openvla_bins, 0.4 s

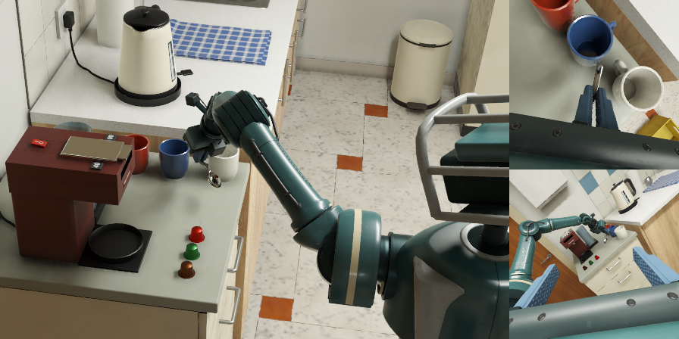R 458 -29 1679, -92 -18 35, 37 -12 92, 110. L -128 -32 1991, -30 47 83, 86 -25 45, 7. Camera 1212, 5 -82 -57

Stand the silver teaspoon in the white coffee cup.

128 128 128 128 128 128 255 140 75 130 187 105 158 12
